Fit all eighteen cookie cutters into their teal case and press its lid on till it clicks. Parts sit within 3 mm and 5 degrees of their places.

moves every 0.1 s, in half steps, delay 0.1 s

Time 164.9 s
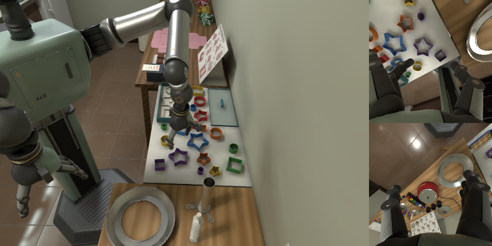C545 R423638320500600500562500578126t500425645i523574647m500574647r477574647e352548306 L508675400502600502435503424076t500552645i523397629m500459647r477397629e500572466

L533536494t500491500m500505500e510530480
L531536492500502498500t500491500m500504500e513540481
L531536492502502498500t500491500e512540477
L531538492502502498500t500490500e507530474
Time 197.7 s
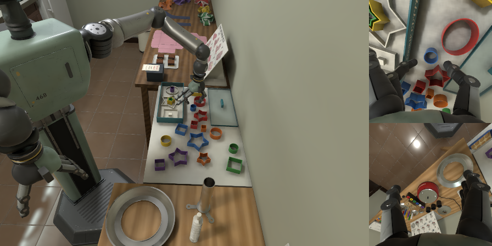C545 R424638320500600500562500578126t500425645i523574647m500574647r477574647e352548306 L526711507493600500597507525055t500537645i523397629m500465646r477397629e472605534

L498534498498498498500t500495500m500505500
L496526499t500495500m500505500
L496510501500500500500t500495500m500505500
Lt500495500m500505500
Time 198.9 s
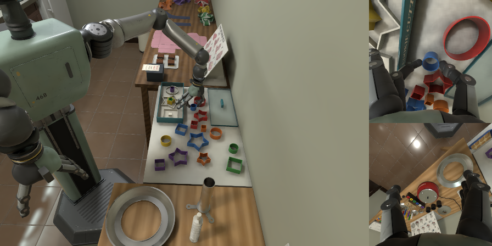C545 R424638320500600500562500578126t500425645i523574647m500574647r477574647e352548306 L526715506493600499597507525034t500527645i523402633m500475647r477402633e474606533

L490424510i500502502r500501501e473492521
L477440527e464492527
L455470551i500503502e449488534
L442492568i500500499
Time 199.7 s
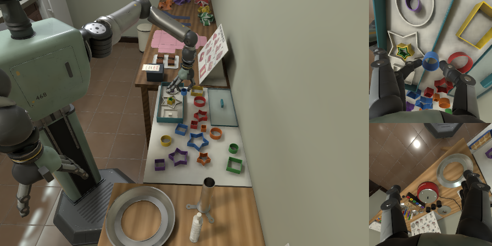C545 R424638321500600500562500578126t500425645i523574647m500574647r477574647e352548305 L509702526493600499597507525034t500527645i523408638m500475647r477403634e453598545

L440498568
L443498566
L450498558e449486512
L461504544
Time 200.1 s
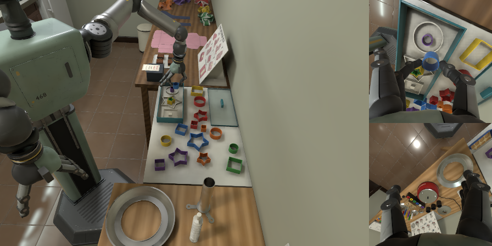C545 R424638320500600500562500578126t500425645i523574647m500574647r477574647e352548305 L496702542493600499597507525034t500527645i523408638m500475647r477403634e438592549

L471516532
L485518517
hold
L496500501500500498500
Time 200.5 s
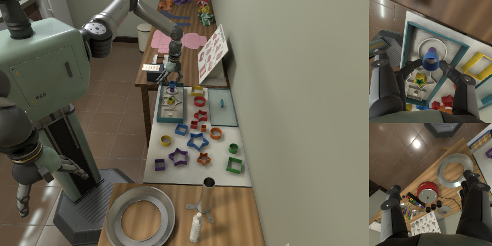C545 R424638320500600500562500578126t500425645i523574647m500574647r477574647e352548305 L492705547493600499597507525034t500527645i523408638m500475647r477403634e436591549

hold
hold
L498500500502500502500
L500504500503500504500
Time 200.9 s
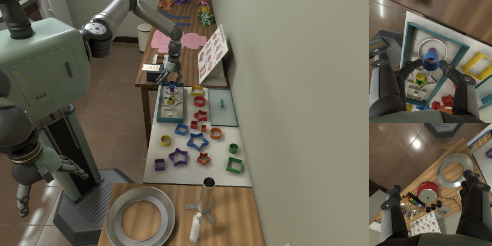C545 R423638320500600500562500578126t500425645i523574647m500574647r477574647e352548305 L492705547493600499597506525034t500527645i523408638m500475647r477403634e435591549

L500512500
L498520498
L498526498
L496530501
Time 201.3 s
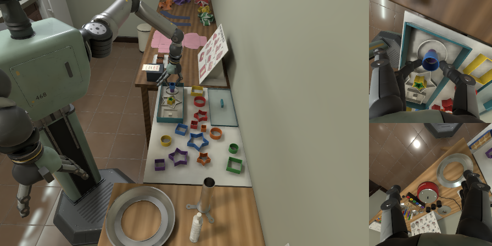C545 R424638320500600500562500578126t500425645i523574647m500574647r477574647e352548305 L492709547492600500597508525034t500527645i523408638m500475647r477403634e438592549

L498526500
L498520498
hold
hold
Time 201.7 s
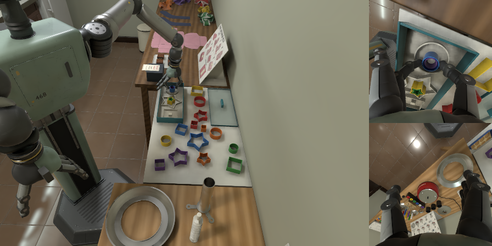C545 R424638320500600500562500578126t500425645i523574647m500574647r477574647e352548305 L492714547492600500596508525034t500527645i523408638m500475647r477403634e441594548

hold
hold
L498502500t500498500i500497498m500503499
L498504500t500501500i500499500m500501500
L500502500m500499500
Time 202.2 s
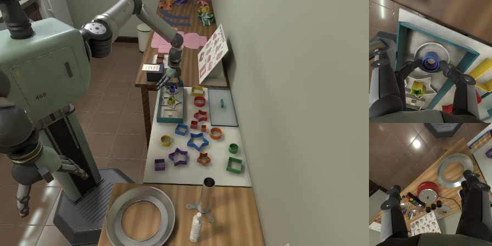C545 R424638320500600500562500578126t500425645i523574647m500574647r477574647e352548305 L492714547492600500596508525034t500527645i523408638m500475647r477403634e441595548

Lt500501500m500499500
Lt500501500i500501501m500498500
Lt500502500i500500501
Lt500505500i500499500m500495500
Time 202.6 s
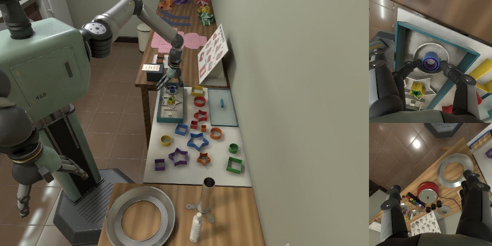C545 R424638320500600500562500578126t500425645i523574647m500574647r477574647e352548305 L492715547492600500597508525037t500529645i523407637m500474647r477403634e442595548

L496492501t500505500i500495496m500494500r500497498e496504501
L496468501i500494495r500496496e484498503
L499450496500498500500i500492494r500496496
L505458485500486502500i500494495m500499500
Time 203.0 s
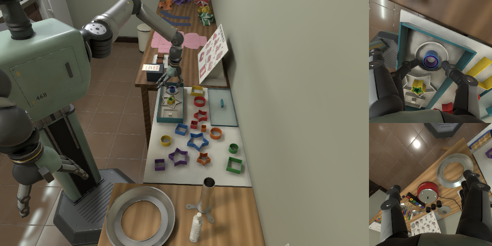C545 R424638320500600500562500578126t500425645i523574647m500574647r477574647e352548306 L492711547492600500596508525047t500533645i523403634m500468647r477402633e440595549

L516478466503474504500i500496496
L533492439505468503500i500498498r500493494
L546498418504468501500i500498498
L548500412504468501500i500496496r500496496e560530483
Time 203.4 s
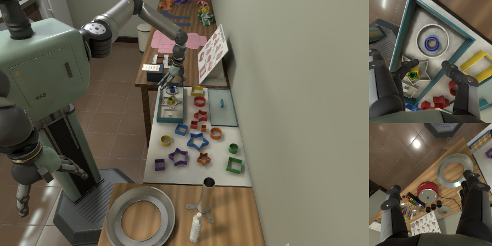C545 R424638320500600500562500578126t500425645i523574647m500574647r477574647e352548306 L498707537490600501590508544048t500533645i523401632m500468647r477401632e442595548

L548498410505468503500r500498498
L548496410505468503500
L547496412505468503500
L550496407505468503500
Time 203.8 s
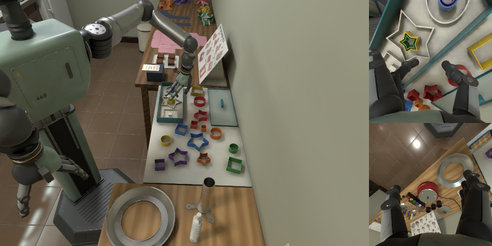C545 R424638320500600500562500578126t500425645i523574647m500574647r477574647e352548306 L509707518489599502576508564048t500533645i523400632m500468647r477397629e456600543

L550498407503468504500
L548498412503468504500
L548496412503468504500
L548496412503468504500
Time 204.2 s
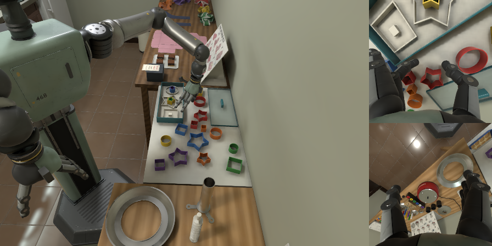C545 R424638320500600500562500578126t500425645i523574647m500574647r477574647e352548306 L521707498486599501558507581048t500533645i523400632m500468647r477397629e473605534

L548498412503468504500
L548498410503468504500e569514426
L548496412503468504500
L542496423503468504500
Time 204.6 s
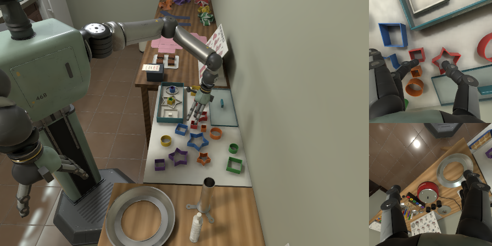C545 R424638320500600500562500578126t500425645i523574647m500574647r477574647e352548306 L532707478483599499536507593048t500533645i523400632m500468647r477397629e487610519

L534500434503468506500e546500428
L524510455501468504500e533494447
L517518472500472502500
L504516489500482502500
